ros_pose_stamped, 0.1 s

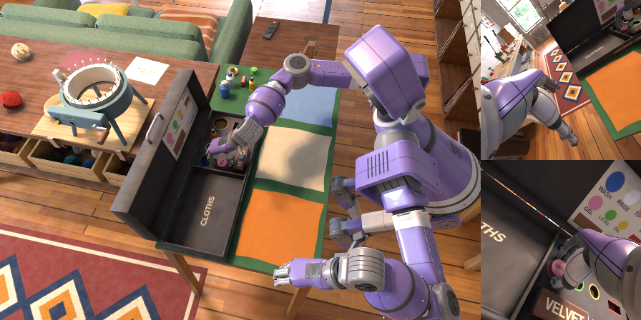R 633 76 41, 0 0 -100, 100 -5 0, 41, tips 15 18 124, 24 74 126, 6 74 125, -10 40 65. L 325 482 208, 0 0 -100, -100 0 0, 96, tips 15 12 123, 21 -106 124, 4 -106 125, -13 -107 122. Base. Camera 401 717 1096, 13 -53 -84, -98 -18 -4
right_pose: {position: {x: 0.6331, y: 0.0761, z: 0.0414}, orientation: {x: -0.725, y: -0.688, z: 0.002, w: 0.000}}
right_gripper: {position: 0.0410}
right_thumb: {thumb_x: 0.0149, thumb_y: 0.0185, thumb_z: 0.1244}
right_index: {index_x: 0.0235, index_y: 0.0744, index_z: 0.1256}
right_middle: {middle_x: 0.0061, middle_y: 0.0745, middle_z: 0.1255}
right_ring: {ring_x: -0.0096, ring_y: 0.0403, ring_z: 0.0650}
left_pose: {position: {x: 0.3252, y: 0.4824, z: 0.2078}, orientation: {x: -0.707, y: 0.707, z: 0.000, w: 0.000}}
left_gripper: {position: 0.0960}
left_thumb: {thumb_x: 0.0150, thumb_y: 0.0120, thumb_z: 0.1231}
left_index: {index_x: 0.0211, index_y: -0.1057, index_z: 0.1242}
left_middle: {middle_x: 0.0040, middle_y: -0.1062, middle_z: 0.1253}
left_ring: {ring_x: -0.0126, ring_y: -0.1069, ring_z: 0.1215}
base: {forward: 0.0000, left: 0.0000, turn_left: 0.000}

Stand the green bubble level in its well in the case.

right_pose: {position: {x: 0.6331, y: 0.0761, z: 0.0454}, orientation: {x: -0.725, y: -0.688, z: 0.002, w: 0.000}}
right_gripper: {position: 0.0414}
right_thumb: {thumb_x: 0.0147, thumb_y: 0.0186, thumb_z: 0.1244}
right_index: {index_x: 0.0235, index_y: 0.0754, index_z: 0.1256}
right_middle: {middle_x: 0.0060, middle_y: 0.0755, middle_z: 0.1255}
right_ring: {ring_x: -0.0096, ring_y: 0.0405, ring_z: 0.0650}
left_pose: {position: {x: 0.3251, y: 0.4824, z: 0.2079}, orientation: {x: -0.707, y: 0.707, z: 0.000, w: 0.000}}
base: {forward: 0.0000, left: -0.0001, turn_left: 0.000}
